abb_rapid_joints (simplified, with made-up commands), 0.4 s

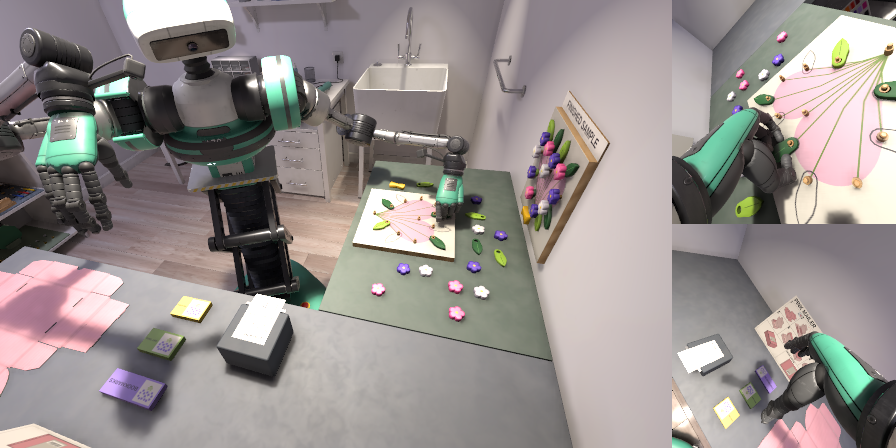R joints 109 40 -72 107 -106 98 -117, 487 -96 390, 0 0 -100, 100 0 0, 96, tips 15 -12 123, 21 106 124, 4 106 125, -13 107 122, -28 104 102. L joints -22 46 52 79 80 -86 -72, 260 627 18, -7 3 -100, -86 50 8, 11, tips 17 -28 107, 18 -64 108, 6 -45 63, -10 -43 56, -22 -42 51. Torso joints 282. Base. Camera 961 198 667, -75 10 -65, 19 98 -7
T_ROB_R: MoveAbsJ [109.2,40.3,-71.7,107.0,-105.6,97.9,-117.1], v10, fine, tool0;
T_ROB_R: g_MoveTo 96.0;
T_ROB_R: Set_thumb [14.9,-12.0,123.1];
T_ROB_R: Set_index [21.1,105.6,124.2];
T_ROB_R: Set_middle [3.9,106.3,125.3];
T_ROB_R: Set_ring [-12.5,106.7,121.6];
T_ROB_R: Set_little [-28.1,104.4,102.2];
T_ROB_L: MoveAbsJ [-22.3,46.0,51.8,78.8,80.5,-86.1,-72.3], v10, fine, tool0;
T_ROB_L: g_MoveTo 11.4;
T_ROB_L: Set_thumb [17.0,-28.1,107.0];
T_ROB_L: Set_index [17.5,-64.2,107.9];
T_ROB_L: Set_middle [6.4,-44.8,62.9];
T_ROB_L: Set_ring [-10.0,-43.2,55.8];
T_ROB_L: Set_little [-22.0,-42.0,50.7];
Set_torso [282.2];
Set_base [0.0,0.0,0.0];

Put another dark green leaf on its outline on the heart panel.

T_ROB_L: MoveAbsJ [-22.3,45.8,51.8,79.0,80.4,-86.0,-72.3], v10, fine, tool0;
T_ROB_L: g_MoveTo 8.7;
T_ROB_L: Set_thumb [16.0,-28.1,107.0];
T_ROB_L: Set_index [17.5,-63.2,107.9];
T_ROB_L: Set_middle [6.4,-44.8,62.8];
T_ROB_L: Set_ring [-10.1,-43.5,55.6];
T_ROB_L: Set_little [-21.7,-42.0,50.7];
Set_base [0.0,-0.1,0.0];
